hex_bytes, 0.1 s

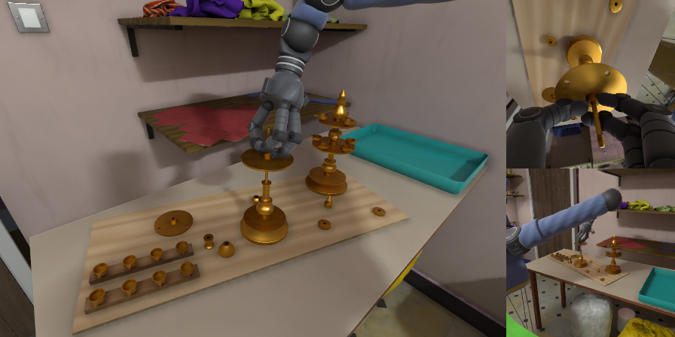R 29 247 511, -27 90 -35, 55 -15 -82, 1, tips 0 -15 161, 15 20 163, -15 -4 156. Camera 478, 1 49 87, 100 -2 0

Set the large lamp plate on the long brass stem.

8537E38A5800800800FFF800800800800800800800800800
